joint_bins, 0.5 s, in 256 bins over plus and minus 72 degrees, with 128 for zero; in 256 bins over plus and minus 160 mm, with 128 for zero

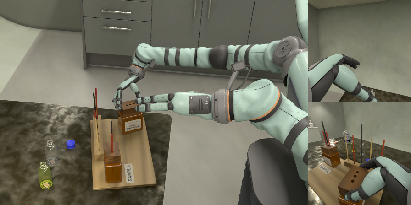R joints 46 50 -23 48 137 -86 -1, 571 -332 864, -27 64 -72, 92 39 0, 62, tips 13 3 105, 20 78 107, 5 76 105. L joints 31 119 12 130 84 -53 134, 459 244 1310, 62 -57 -54, -77 -54 -33, 81, tips 13 10 103, 18 -89 104, 3 -89 105. Torso joints 240. Camera 452 961 1843, 2 -80 -60, -100 -5 3

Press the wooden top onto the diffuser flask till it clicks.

128 128 128 127 128 128 127 200 126 93 135 129 143 127 128 148 132 128 128 128 128 128 128 128 255 128 128 128 128 128 128 128 128 128 128
